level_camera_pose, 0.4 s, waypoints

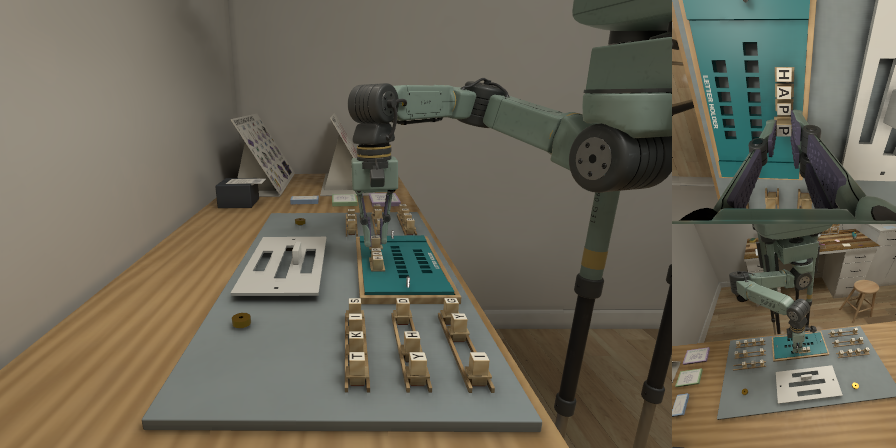R 73 264 776, 3 100 0, -100 3 2, 17. Base. Camera 340, 0 30 95, 100 2 0
R518566444503600500400503502017 B500500500

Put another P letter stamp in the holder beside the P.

R518568444503600500400503502012
